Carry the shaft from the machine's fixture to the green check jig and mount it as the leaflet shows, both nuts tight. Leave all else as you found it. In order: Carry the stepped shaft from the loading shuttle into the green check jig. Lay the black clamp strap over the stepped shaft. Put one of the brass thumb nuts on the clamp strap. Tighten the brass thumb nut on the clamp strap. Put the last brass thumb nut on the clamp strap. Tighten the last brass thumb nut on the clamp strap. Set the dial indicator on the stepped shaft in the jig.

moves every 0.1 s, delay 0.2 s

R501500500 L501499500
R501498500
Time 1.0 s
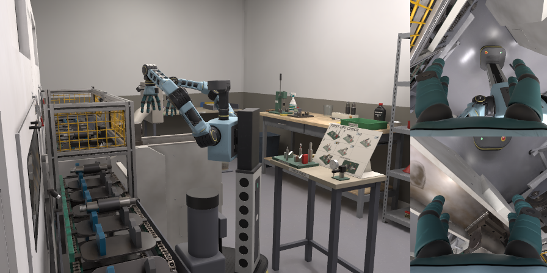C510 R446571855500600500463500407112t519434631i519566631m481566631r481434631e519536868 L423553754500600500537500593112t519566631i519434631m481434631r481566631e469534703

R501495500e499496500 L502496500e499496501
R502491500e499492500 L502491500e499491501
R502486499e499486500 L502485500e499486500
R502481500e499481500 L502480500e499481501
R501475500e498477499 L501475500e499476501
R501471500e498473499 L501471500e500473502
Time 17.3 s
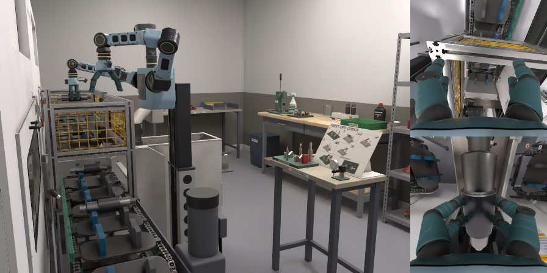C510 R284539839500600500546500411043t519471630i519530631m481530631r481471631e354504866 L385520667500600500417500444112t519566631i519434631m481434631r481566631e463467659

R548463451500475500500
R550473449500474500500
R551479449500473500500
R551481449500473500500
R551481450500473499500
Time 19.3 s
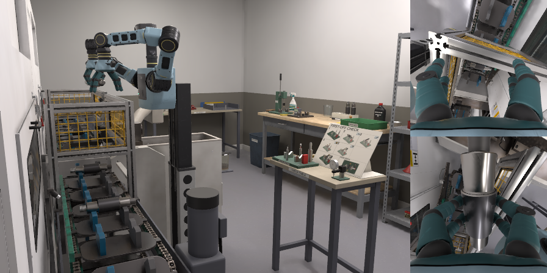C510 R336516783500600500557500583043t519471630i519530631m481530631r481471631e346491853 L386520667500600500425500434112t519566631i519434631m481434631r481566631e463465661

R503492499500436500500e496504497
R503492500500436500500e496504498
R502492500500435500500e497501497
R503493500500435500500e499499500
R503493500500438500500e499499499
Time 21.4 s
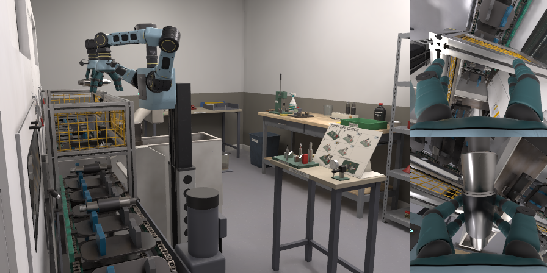C510 R336516783500600500424500565043t519471630i519530631m481530631r481471631e345493852 L386520667500600500425500434112t519566631i519434631m481434631r481566631e464465661

R503492500 L504500500
R503492500
hold
B500501502
B500502505
B499504509
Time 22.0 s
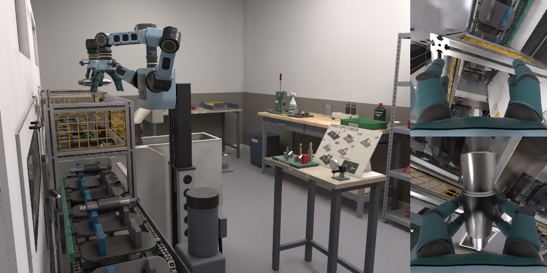C510 R337516783500600500424500565043t519471630i519530631m481530631r481471631e345493852 L387520667500600500425500434112t519566631i519434631m481434631r481566631e464466661

B499506514
B498508519
B498510523
B497512527
R504492499 B497514532
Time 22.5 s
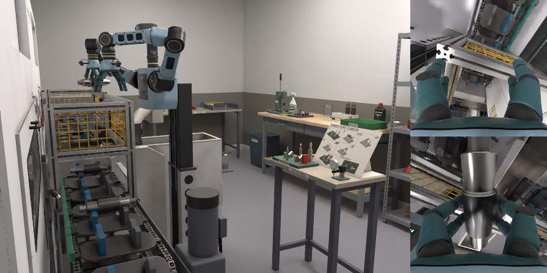C510 R338516774500600500420500560043t519471630i519530631m481530631r481471631e342493843 L395520661500600500429500430112t519566631i519434631m481434631r481566631e472466659

B497516536
B497517540
B496519544
B495520548
B495522551
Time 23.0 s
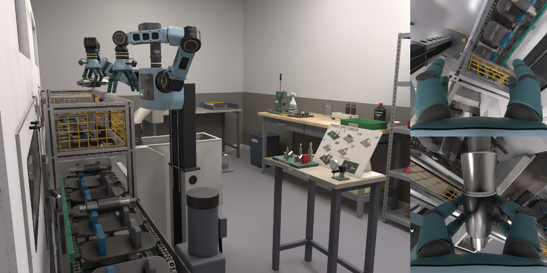C510 R343516754500600500413500549043t519471630i519530631m481530631r481471631e338493823 L415520649500600500439500421112t519566631i519434631m481434631r481566631e492466658

B494524555
B494526559
B494527562
B493528565
B493529568
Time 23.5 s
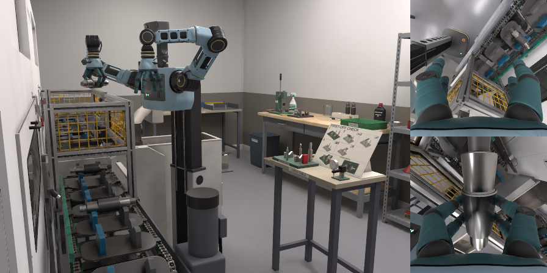C510 R355516728500600500405500532043t519471630i519530631m481530631r481471631e337493798 L444520638500600500455500411112t519566631i519434631m481434631r481566631e515466660

B492530571
B492531574
B492533576
B492534578
B491535581
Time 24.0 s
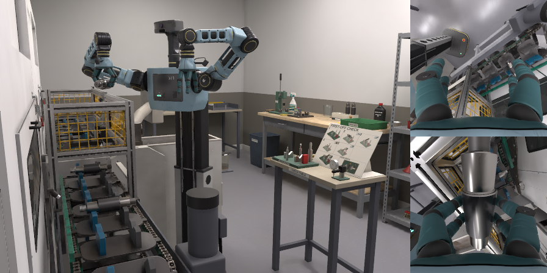C510 R382516692500600500400500504043t519471630i519530631m481530631r481471631e346493751 L493520631500600500482500402112t519566631i519434631m481434631r481566631e558466674

B490535583
B490536584
B490536586
B490537587
B490538588
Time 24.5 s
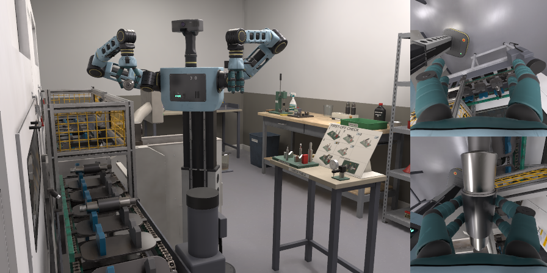C510 R421516664500600500404500473043t519471630i519530631m481530631r481471631e368493710 L545520640500600500512500401112t519566631i519434631m481434631r481566631e594466701

B490538589
B490538590
B490538590
B490538590
B490538590
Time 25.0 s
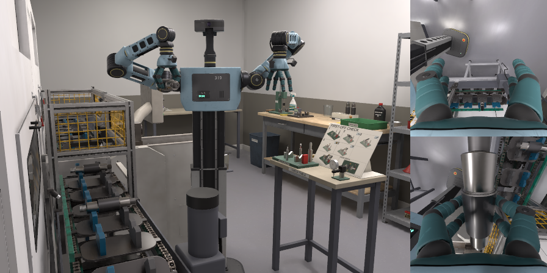C510 R469516648500600500417500444043t519471630i519530631m481530631r481471631e405493675 L595520666500600500544500410112t519566631i519434631m481434631r481566631e621466739

B490539590
B490539590
B490538589
B490537588
B490537586
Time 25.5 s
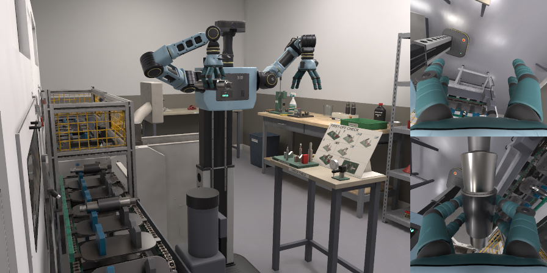C510 R521516650500600500440500420043t519471630i519530631m481530631r481471631e451493654 L634520707500600500571500429112t519566631i519434631m481434631r481566631e635466785

B490536585
B490536584
B491535582
B491534580
B492533578
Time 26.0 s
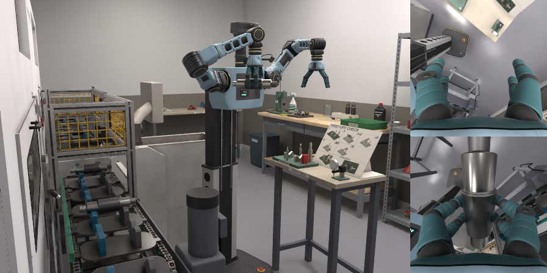C510 R562516664500600500465500406043t519471630i519530631m481530631r481471631e490493649 L655520751500600500588500452112t519566631i519434631m481434631r481566631e635466822

B492532575
B492531572
B492530570
B493529567
B494527564
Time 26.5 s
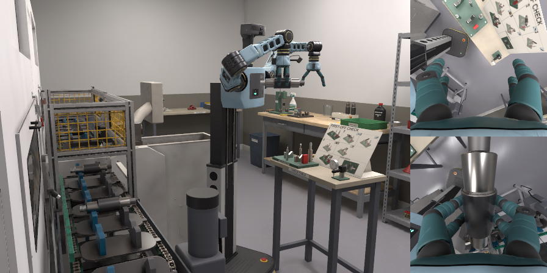C510 R598516689500600500492500400043t519471630i519530631m481530631r481471631e533493654 L663520798500600500597500478112t519566631i519434631m481434631r481566631e624466861

B494526561
B494525557
B494523553
B495521550
B496520547
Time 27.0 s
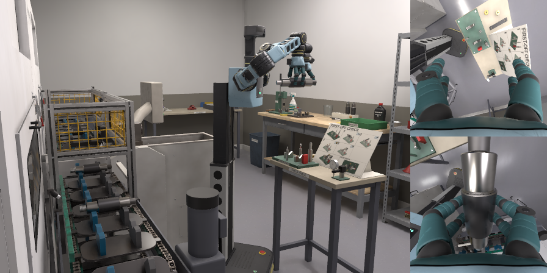C510 R622516719500600500516500401043t519471630i519530631m481530631r481471631e571493671 L659520840500600500600500502112t519566631i519434631m481434631r481566631e604466894

B496518542
B496516538
B497515534
B498513530
B498511525
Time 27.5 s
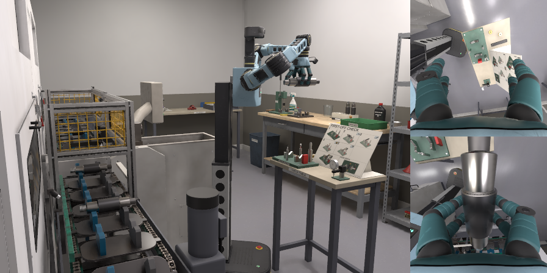C510 R633516740500600500531500405043t519471630i519530631m481530631r481471631e590493685 L652520865500600500599500517112t519566631i519434631m481434631r481566631e589466910

B498509521
B498507517
L497499500 B499505513
B499504508
hold
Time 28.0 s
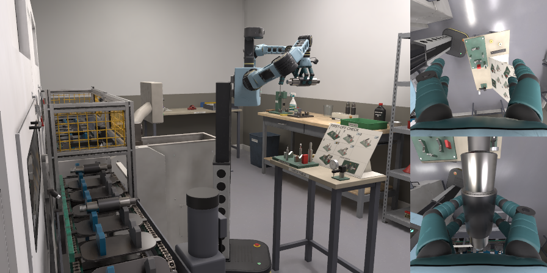C510 R637516750500600500538500408043t519471630i519530631m481530631r481471631e599493692 L647520877500600500597500524112t519566631i519434631m481434631r481566631e581466917

hold
hold
hold
R497495501e502501502 L497503501e502503499
R497502502e502507502 L497510502e502509499
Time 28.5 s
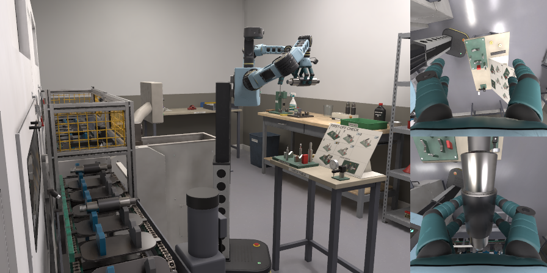C510 R638516751500600500539500408043t519471630i519530631m481530631r481471631e599493693 L646520877500600500597500525112t519566631i519434631m481434631r481566631e580466918

R497511503e502516502 L497518503e502518499
R497520503e502523502 L497527503e502525500
R498527502e501528501 L498534502e503529500
R498526501e502529501 L498533501e503530500
R498525501e502528501 L498532501e502529500
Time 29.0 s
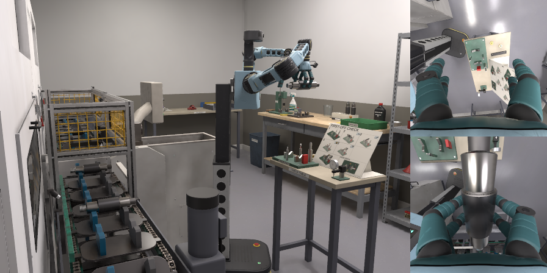C510 R638524751500600500539500408043t519471630i519530631m481530631r481471631e599500693 L646528877500600500597500525112t519566631i519434631m481434631r481566631e580473918

R497521501e502526502 L497528501e502528500
R497519501e502525502 L497527502e502527499
R497519502e502525502 L497526502e502527499
R497519502e502525502 L497527502e502527499
R497519502e502525502 L498527502e502527499
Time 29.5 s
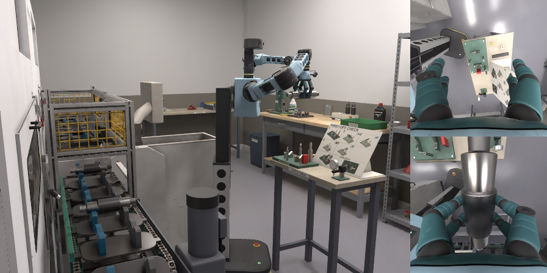C510 R638535751500600500539500408043t519471630i519530631m481530631r481471631e599509692 L646539877500600500597500525112t519566631i519434631m481434631r481566631e580482918

R498517501e503524503 L498525502e501527499
R498511501e503521504 L498519502e501524498
hold
R497497502
hold
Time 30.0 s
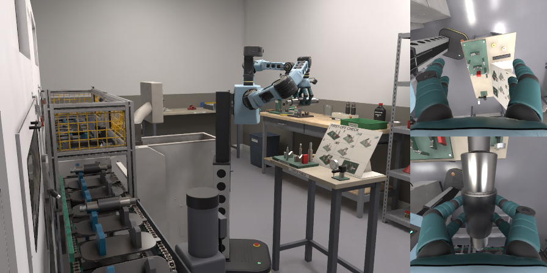C510 R638545751500600500539500408043t519471630i519530631m481530631r481471631e599521693 L646549877500600500597500525112t519566631i519434631m481434631r481566631e580494918

hold
hold
hold
R504506516500492500500 Lt500493500i500507500m500507500r500493500
R510519531500484500500 Lt500488500i500512500m500512500r500488500
R515530544500477500500 Lt500488500i500512500m500512500r500488500
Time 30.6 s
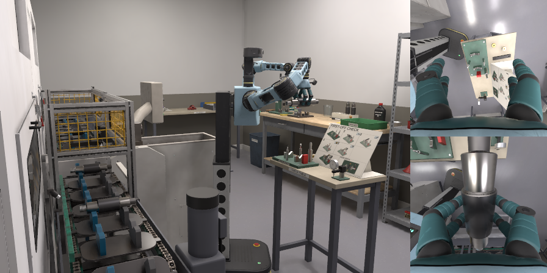C510 R638545751500600500539500408043t519471630i519530631m481530631r481471631e600522693 L646549877500600500597500525112t519566631i519434631m481434631r481566631e580495917

R518534550500475500500 Lt500489500i500511500m500511500r500489500
R518535551500474499500 Lt500489500i500511500m500511500r500489500
R517536550500474499500e536508530 L497500502t500489500i500511500m500511500r500489500
R516536549500473499500e535509532 Lt500489500i500511500m500511500r500489500
R516535549500473499500e534510535 Lt500489500i500511500m500511500r500489500
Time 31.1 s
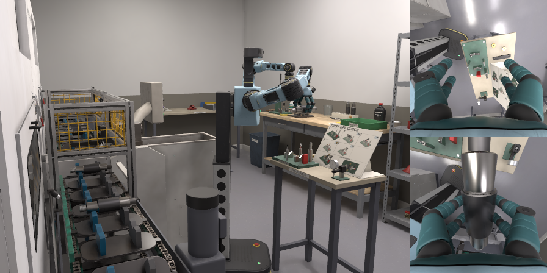C510 R645560767499600500565500424043t519471630i519530631m481530631r481471631e614525702 L646549877500600500597500525081t519548631i519451631m481451631r481549631e580495917

R516535549501473499500e532512537 Lt500489500i500511500m500511500r500489500
R517535549501474499500e530514539 Lt500489500i500511500m500511500r500489500
R517535549501474499500e528515542 Lt500495500i500510500m500510500r500490500
R517535549501474499500e525516542 Lt500496500i500505500m500505500r500495500
R516535549501474499500e523517546 Li500502499m500502499r500498499
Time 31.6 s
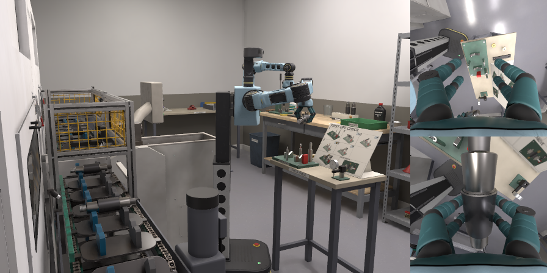C510 R652575785499600500586500449043t519471630i519530631m481530631r481471631e624529714 L646549877500600500597500525052t519533631i519464631m481464631r481536631e580495918

R515534548500474499500e519517545 Lt500491498i500510498m500510498r500490498
R512532548501473499500e516517546 Lt500499500i500502500m500502500r500498500
R508531547501473499500e513516547
R503528547501473498500e510515547
R498525547501474498500e507515546
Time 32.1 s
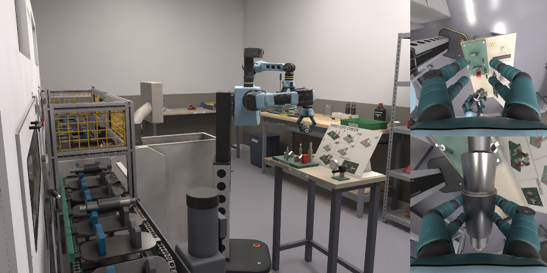C510 R660594806499600500599501486043t519471630i519530631m481530631r481471631e634538736 L646550878500600500597500525036t519526631i519474631m481474631r481526631e580495918

R491522547501474498500e505513545
R485519546501474499500e501513543
R480517546501473499500e499508543
R479514544501475499500e497511543
R483508531501481499500e497504530
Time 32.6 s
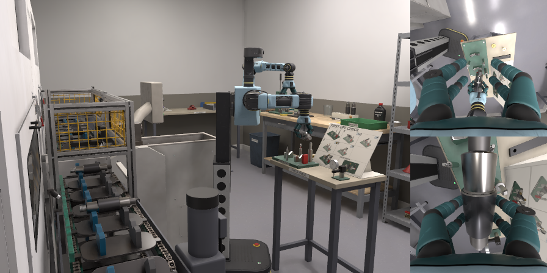C510 R659607825499600500598501522043t519471630i519530631m481530631r481471631e636544753 L646550878500600500597500525040t519528631i519472631m481472631r481528631e580495918

R489500518e498501518
hold
hold
hold
hold
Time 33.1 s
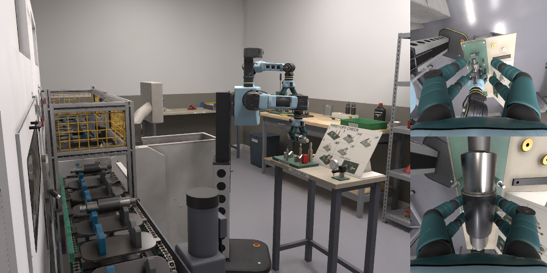C510 R654612835500600500591500541043t519471630i519530631m481530631r481471631e635546761 L646550878500600500597500525040t519528631i519472631m481472631r481528631e580495917

hold
hold
L497498497
hold
hold
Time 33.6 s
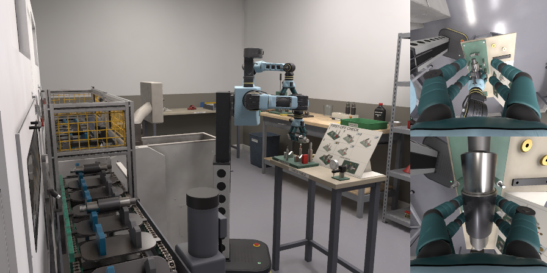C510 R654612835500600500591500541043t519471630i519530631m481530631r481471631e635546761 L646550878500600500597500525040t519528631i519472631m481472631r481528631e580495917

hold
hold
hold
R492505509
R487518518
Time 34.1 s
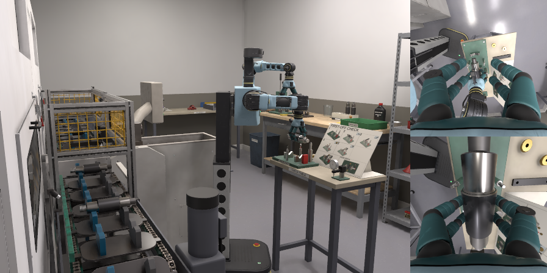C510 R654612835500600500591500541043t519471630i519530631m481530631r481471631e635546761 L646549877500600500597500525040t519528631i519472631m481472631r481528631e580495917

R486529521
R488531516
R492532509
R495531502 L497499498
R497525499
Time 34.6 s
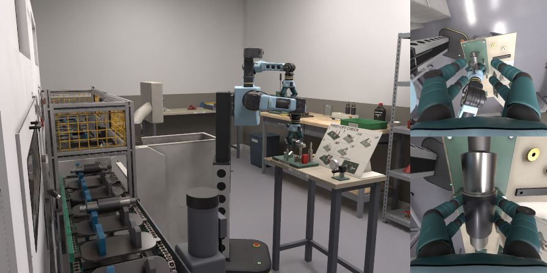C510 R651624842500600500591501541043t519471630i519530631m481530631r481471631e633552768 L646549878500600500597500525040t519528631i519472631m481472631r481528631e580495917

R498518498
R498511499
R498508499
R498506500
R498505499
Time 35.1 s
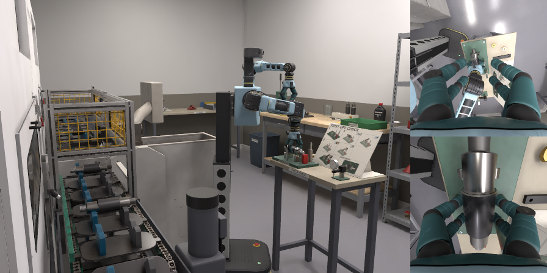C510 R651635842500600500591500541043t519471630i519530631m481530631r481471631e632558770 L646549877500600500597500525040t519528631i519472631m481472631r481528631e580495917

hold
R498497498
hold
hold
L498499499
L500499503498500499500
